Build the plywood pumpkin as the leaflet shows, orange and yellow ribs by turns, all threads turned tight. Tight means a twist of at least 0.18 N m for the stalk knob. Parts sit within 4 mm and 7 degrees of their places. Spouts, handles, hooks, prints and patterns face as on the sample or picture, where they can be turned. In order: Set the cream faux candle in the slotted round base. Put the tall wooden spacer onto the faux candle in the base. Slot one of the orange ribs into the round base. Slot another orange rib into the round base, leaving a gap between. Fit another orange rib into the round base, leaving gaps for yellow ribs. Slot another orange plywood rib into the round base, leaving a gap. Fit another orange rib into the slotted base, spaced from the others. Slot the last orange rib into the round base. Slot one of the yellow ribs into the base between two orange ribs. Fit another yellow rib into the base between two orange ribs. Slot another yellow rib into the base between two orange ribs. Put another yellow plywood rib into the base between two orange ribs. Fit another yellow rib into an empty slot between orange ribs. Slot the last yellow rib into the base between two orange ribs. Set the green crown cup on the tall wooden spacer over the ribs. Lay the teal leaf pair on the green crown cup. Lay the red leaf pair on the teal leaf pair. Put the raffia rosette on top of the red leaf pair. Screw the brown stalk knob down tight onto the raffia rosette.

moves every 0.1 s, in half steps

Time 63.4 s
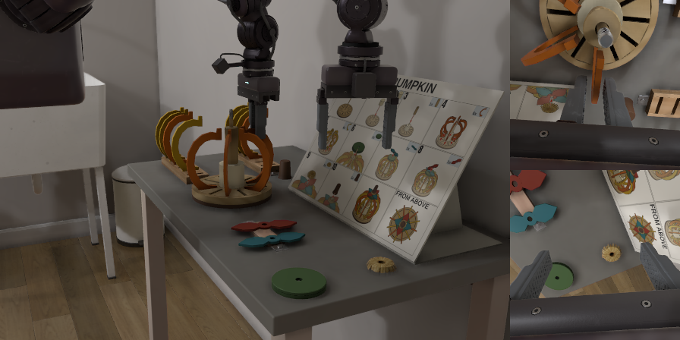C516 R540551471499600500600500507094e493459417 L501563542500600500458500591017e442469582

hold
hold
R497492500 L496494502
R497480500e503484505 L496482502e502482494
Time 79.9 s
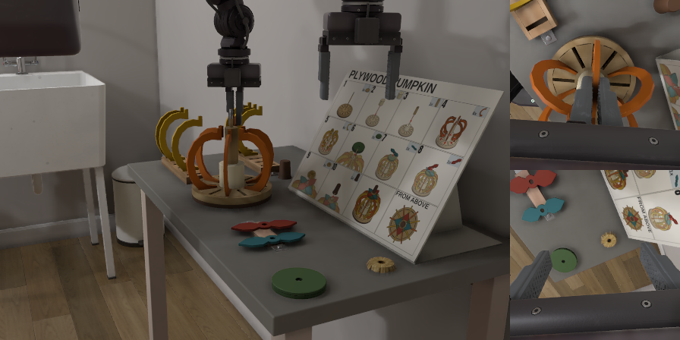C516 R540531471499600500600500507094e493440417 L488558551500600500600500491005e437447589

L496508504
L497508503
L497508500
L497510500
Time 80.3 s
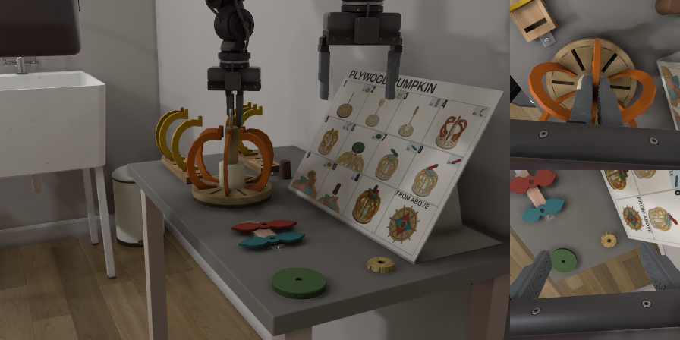C516 R540531471499600500600500507094e493440417 L488560551500600499600500491005e437448589

L496510502
L496510502
L497508500e506516500
L497508500e506522502
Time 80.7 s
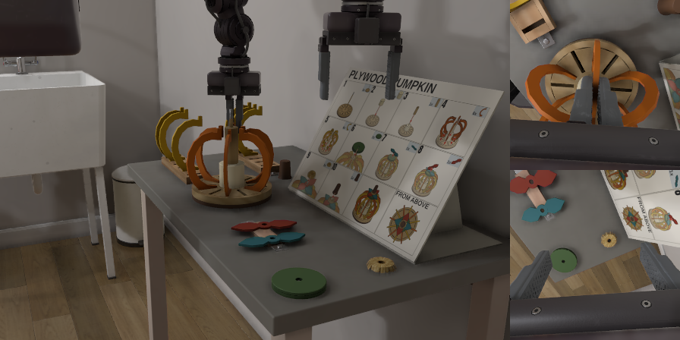C516 R540531471499600500600500507094e493440417 L488563551500600499600500491005e438450589

Le504516501
L499500501500500500500
hold
hold
L497498500500500500512
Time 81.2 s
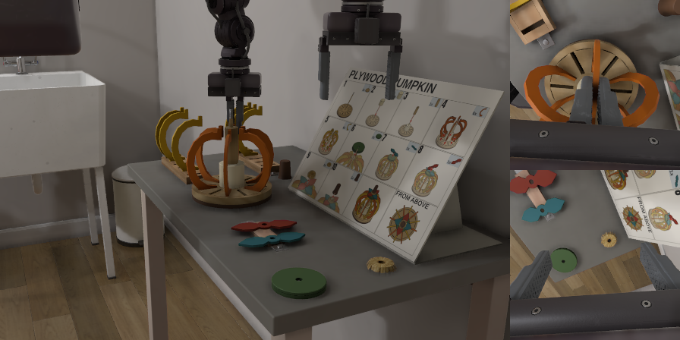C516 R540531471499600500600501507094e493440417 L488563552500600500600500491005e438452589

hold
hold
hold
hold
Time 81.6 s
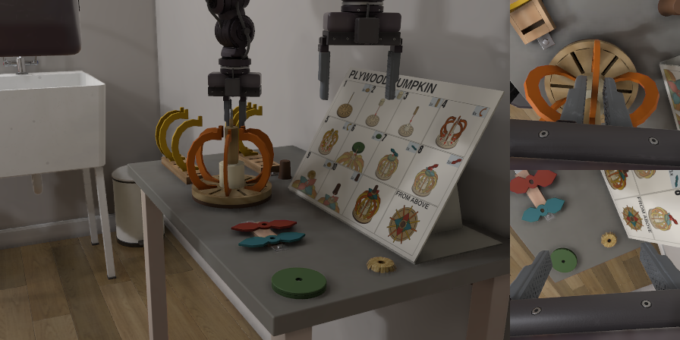C516 R540531471499600500600500507094e493440417 L488563552500600500600500491017e438452589

L496486502
L494468500501502499500
L492446503501506499500
L484434510500514500500
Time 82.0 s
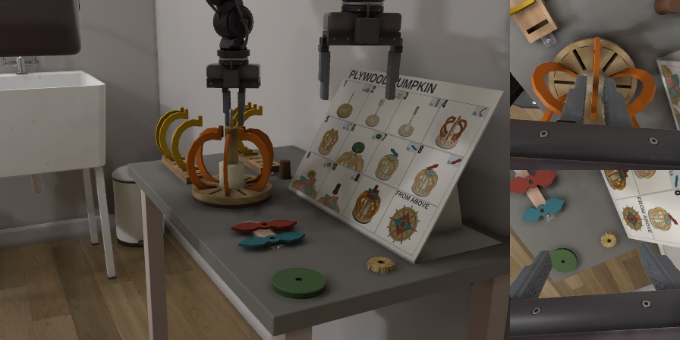C516 R540531471499600500600501507094e493440417 L488557552500600500599500489017e436448590

L465448522500534500500
L443472535500554500500
L425486546500572500500e443482543
L418490550500582500500e431502557
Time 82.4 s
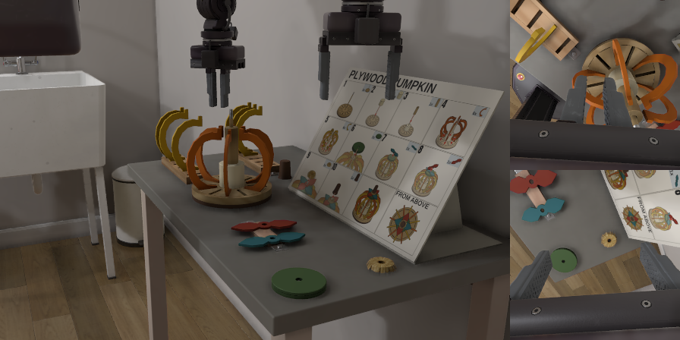C516 R540531471499600500600501507094e493440417 L479549557501600500592499460017e425441598

L418492550500582500500e427508556
L425494546501576501500e431512548
L443506535501558501500e451526537
L460520521500538503500e472538529
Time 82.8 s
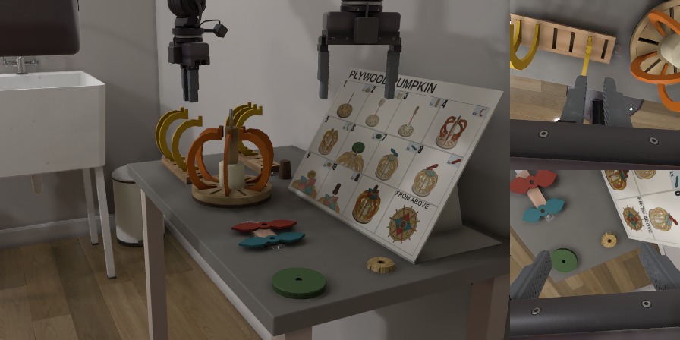C516 R540531471500600500600500507094e493440417 L461548568501600500551500414017e410444609

L481528510500520500500e491536516
L495530503500506500500e506528505
L497518500
L499504499
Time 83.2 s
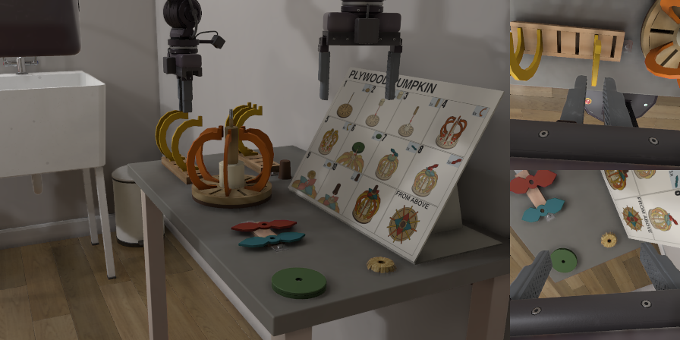C516 R540531471499600500600501507094e493440417 L459554570500600500543500410017e408450611

hold
hold
L497518500
L499538501
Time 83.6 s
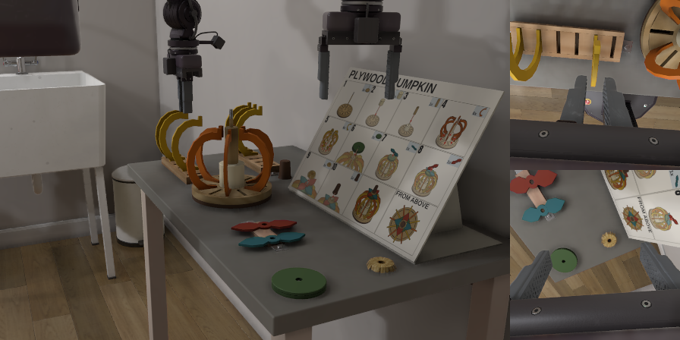C516 R540531471500600500600500507094e493440417 L459555569500600500543500410017e409450611

L497546500
L500542500500500500483
L499524499e509524502
Le503514503
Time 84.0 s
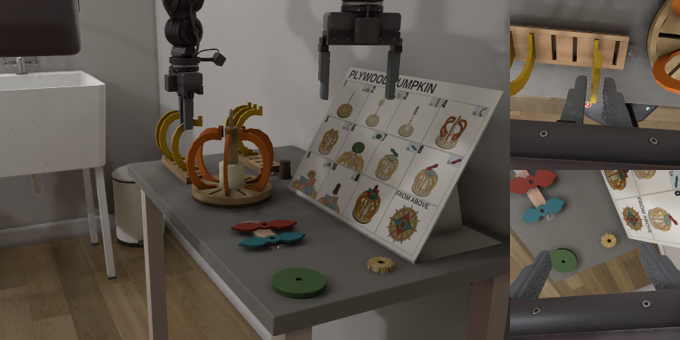C516 R540531471499600500600500507094e493440417 L459564569499600500543500410017e412456611

hold
hold
L497500500
hold
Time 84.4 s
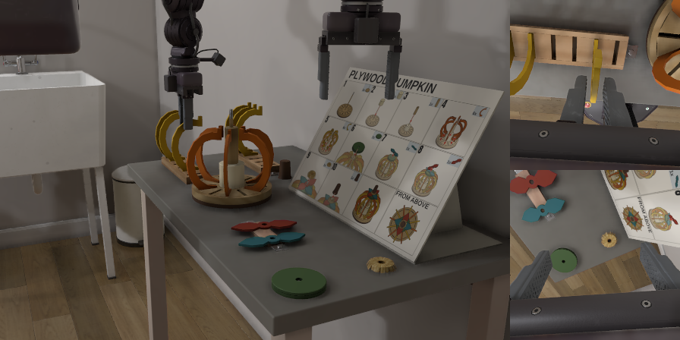C516 R540531471500600500600500507094e494439417 L459564569500600500543500410017e412456612

hold
hold
hold
L497496500
L497484500
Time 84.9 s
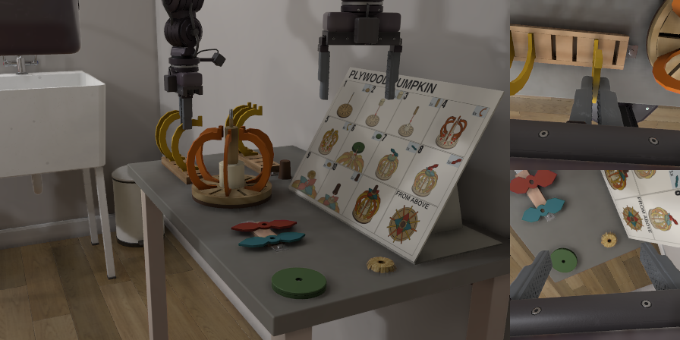C516 R540531471499600500600500507094e494439417 L459564570500600500543500410005e412456612

L499468499
L499442499
L499418499
L498396496500496500500e474452496
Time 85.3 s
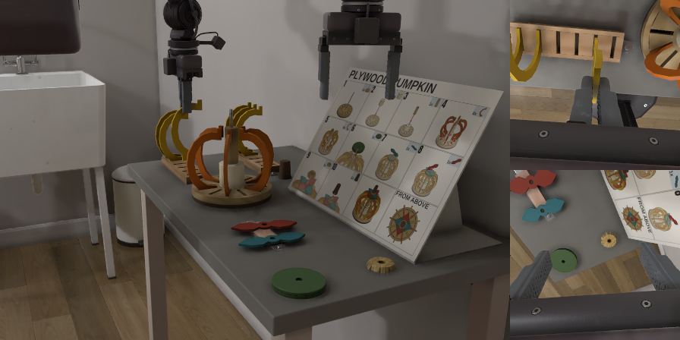C516 R540531471499600500600501507094e494439417 L459552569500600500543500410005e408451612

L504384490500490500500e481446488
L515384474500476500500e498430472
L528390456500460500500e520418453
L544406438501444501500e543428442
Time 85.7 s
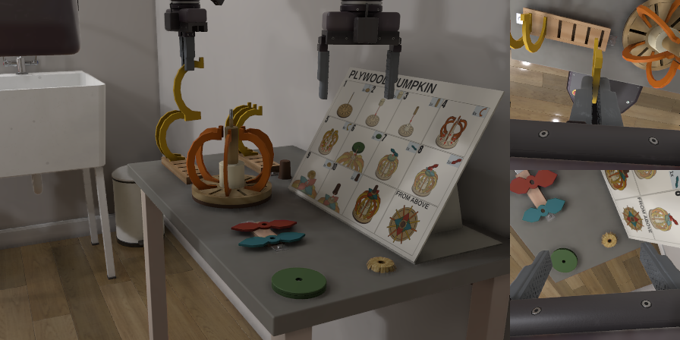C516 R540531472500600500600500507094e493440417 L463527564501600500559500419005e406436607

L556424421499428501500e557440433
L561440413499418501500e563452425
L562448408500414500500e566462419
L562460405500412497500e568474416
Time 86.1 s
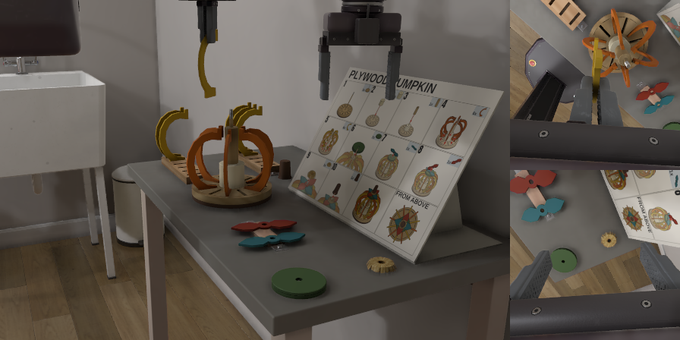C516 R540532471499600500600501507094e493440417 L476513546499600501594501466005e419424590

L564476407500410497500e565484414
L560510414499416499500e570506418
L553546424499426499500e572534433
L538582448499446499500e568556459
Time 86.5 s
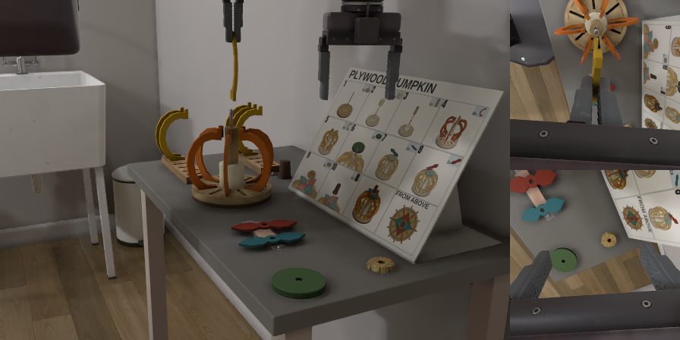C516 R540531471500600500600500507094e493440417 L490514526499600501596500527005e434425573

L522608469499466499500e560568478
L508622488499484499500e549578495
L499624499499494499500e541580502
L496616504
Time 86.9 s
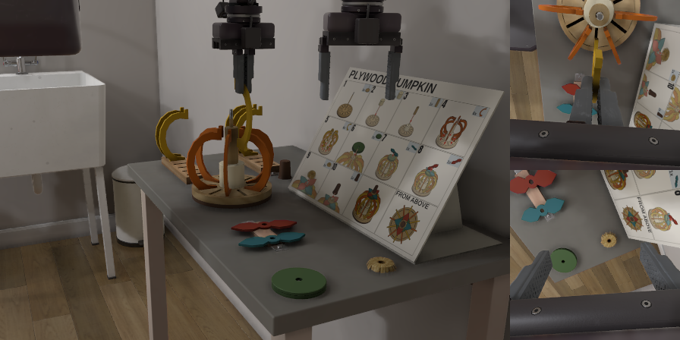C516 R540531471500600500600500507094e493440417 L494540522499600500591501542005e445440571

L496604502
L496576502
L496544502501500499500
L496518502
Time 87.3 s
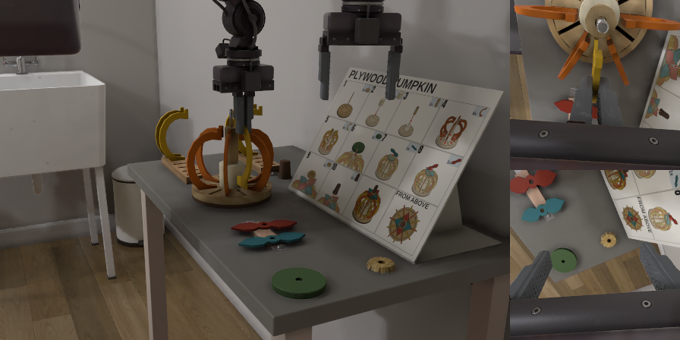C516 R540531471499600500600501507094e493440417 L493557522500600500591500542005e449451570

hold
L497498503
hold
hold
hold
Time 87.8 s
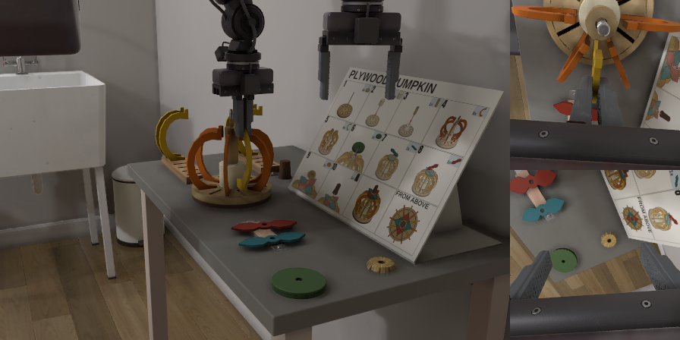C516 R540531471500600500600500507094e493440417 L493558522500600500591500542005e449451570

hold
L497498503
hold
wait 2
L497500500
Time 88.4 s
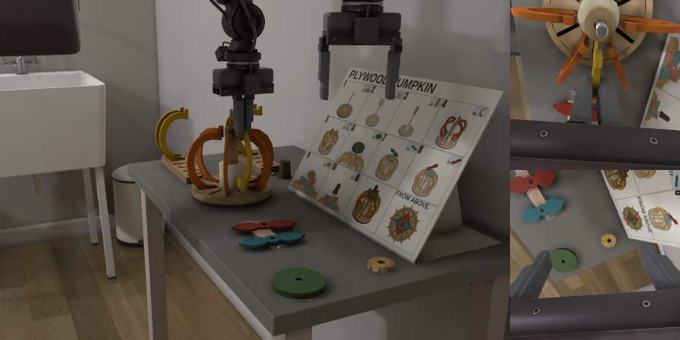C516 R540531471499600500600500507094e493440417 L493558522500600500591500542005e449451570

L496504499
L496506499
L497508500
L499508501
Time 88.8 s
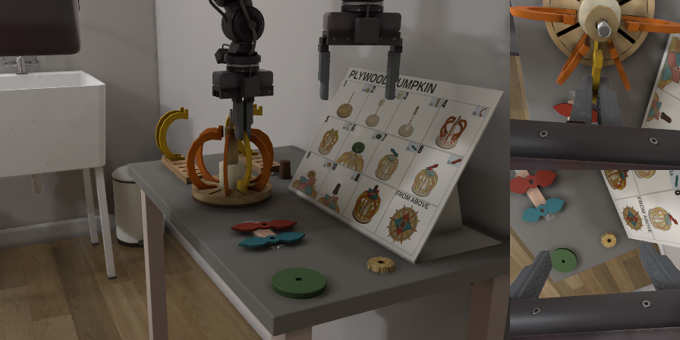C516 R540531471499600500600500507094e493440417 L493559522500600500591500542005e449452570

L497508500
L497510500
L496510502
L496510502
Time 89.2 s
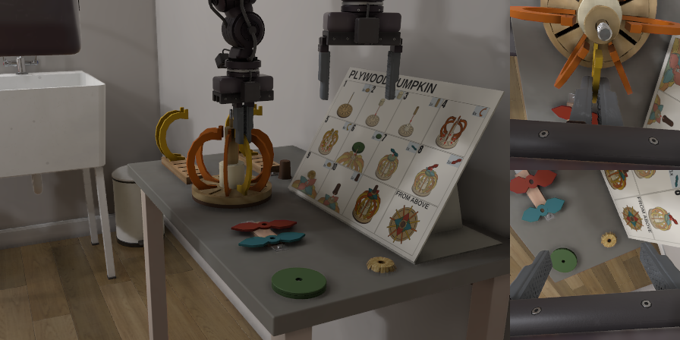C516 R540531471499600500600500507094e493440417 L493562522500600500591500542005e450454570

L497508500
L497506500
hold
hold
